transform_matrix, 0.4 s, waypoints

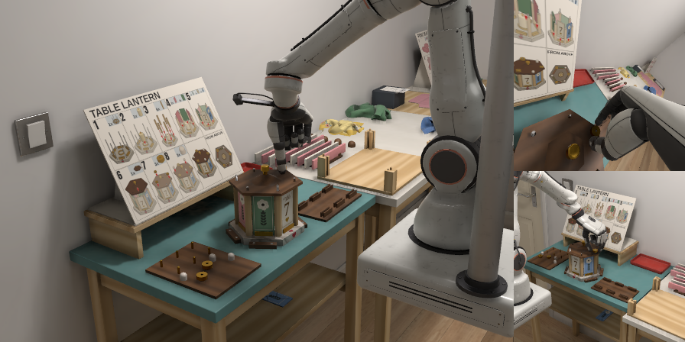R 545 -66 169, 0 0 -100, 51 -86 -1, 13, tips 19 43 177, 24 92 178, 9 63 99, -14 58 89, -30 57 80. Base. Camera -337 1160 720, 58 -73 -35, -79 -61 -3
matrix: 0.863 0.505 -0.002 0.545 0.505 -0.863 0.005 -0.066 0.000 -0.005 -1.000 0.169; gripper: 0.013; thumb: 0.019 0.043 0.177; index: 0.024 0.092 0.178; middle: 0.009 0.063 0.099; ring: -0.014 0.058 0.089; little: -0.030 0.057 0.080
base: 0.000 0.000 0.000

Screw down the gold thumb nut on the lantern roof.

matrix: 0.868 0.496 0.001 0.545 0.496 -0.868 0.005 -0.066 0.003 -0.004 -1.000 0.169; gripper: 0.000; thumb: 0.005 0.056 0.176; index: 0.038 0.080 0.177; middle: 0.009 0.063 0.097
base: 0.000 0.000 -0.001
